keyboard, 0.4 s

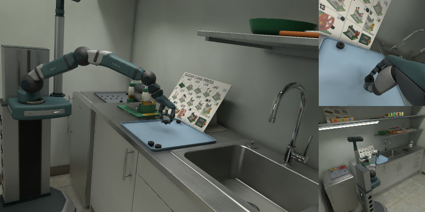R 85 406 1291, 0 100 0, 98 0 -18, 10, tips 15 30 124, 16 65 125, 6 45 63. Base. Camera 1371, 3 25 97, 99 -12 0

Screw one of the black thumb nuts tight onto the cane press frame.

> a4 r37 w34 q2 x10 B 0 0 -0.1
